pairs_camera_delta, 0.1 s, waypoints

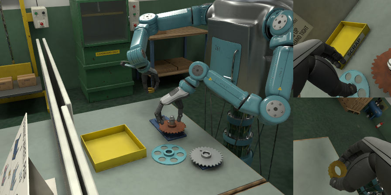R 18 -41 1351, 4 92 40, 63 -33 70, 35, tips 15 22 124, 21 73 125, 4 71 125. L 92 85 1072, 3 92 39, 99 -8 11, 53, tips 15 -13 125, 21 -80 126, 4 -80 125. Base. Camera 624, -3 -92 -39

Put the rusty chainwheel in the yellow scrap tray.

R: position x=+0 y=+0 z=-1 grip=-15 thumb thumb_x=+1 thumb_y=+19 thumb_z=-5 index index_x=+0 index_y=-14 index_z=-3 middle middle_x=+0 middle_y=-6 middle_z=-2 | L: position x=+12 y=-31 z=+65 rotation rx=+0.0 ry=-0.3 rz=-0.1 grip=+1 thumb thumb_x=+0 thumb_y=+0 thumb_z=+0 index index_x=+0 index_y=+0 index_z=+0 middle middle_x=+0 middle_y=+0 middle_z=+0 | base forward=+0 left=+0 turn_left=+0.0
